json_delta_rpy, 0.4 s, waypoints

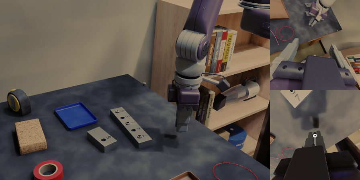R 507 -124 864, -2 0 -100, -68 -73 1, 11. L 363 64 1027, 42 -72 -55, -68 -65 34, 94. Camera 1071 253 1302, -63 -63 -46, -72 69 5

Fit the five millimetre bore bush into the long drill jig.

{"right": {"position": {"x": 34.5, "y": -71.4, "z": 21.7}, "rotation": {"roll": 0.1, "pitch": 0.0, "yaw": -10.6}, "grip": 0.00}, "left": {"position": {"x": -0.2, "y": -0.3, "z": 0.1}, "rotation": {"roll": 0.1, "pitch": -0.1, "yaw": 0.0}}}
